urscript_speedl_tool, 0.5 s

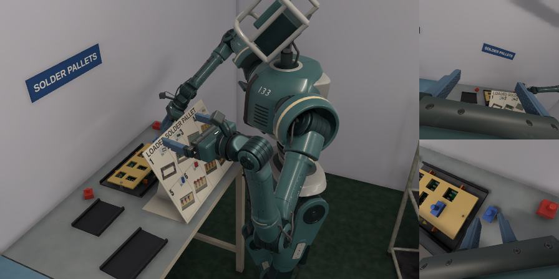R -244 963 1579, -58 80 -15, -24 1 97, 33. L -82 528 859, -77 7 63, 62 -10 78, 110. Base. Camera 1041, -2 55 84, 100 4 0

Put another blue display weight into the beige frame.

speedl(in_tool([0.001, -0.002, 0.068, 0.06, -0.01, -0.11]), a=5) # right
rq_move(178) # right
speedl(in_tool([0.000, 0.000, 0.000, 0.00, 0.00, 0.00]), a=5) # left
rq_move(0) # left
set_base([0.000, 0.000, 0.000])
